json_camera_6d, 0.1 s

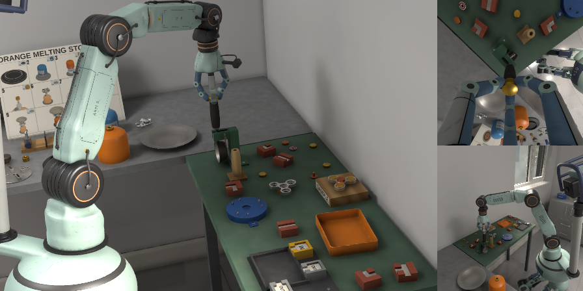R -16 -143 2167, 9 90 44, -84 31 -45, 21, tips 0 -19 145, 16 8 145, -16 9 145. Base. Camera 1050, -9 -89 -44
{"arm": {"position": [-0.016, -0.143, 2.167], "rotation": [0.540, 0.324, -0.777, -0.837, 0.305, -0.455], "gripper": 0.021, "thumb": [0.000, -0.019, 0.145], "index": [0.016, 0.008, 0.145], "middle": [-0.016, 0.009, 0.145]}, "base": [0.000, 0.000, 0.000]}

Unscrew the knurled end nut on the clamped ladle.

{"arm": {"position": [-0.018, -0.145, 2.168], "rotation": [0.531, 0.328, -0.781, -0.843, 0.302, -0.446], "gripper": 0.007, "thumb": [0.000, -0.014, 0.142], "index": [0.009, 0.005, 0.142], "middle": [-0.010, 0.005, 0.142]}, "base": [0.000, 0.000, 0.000]}
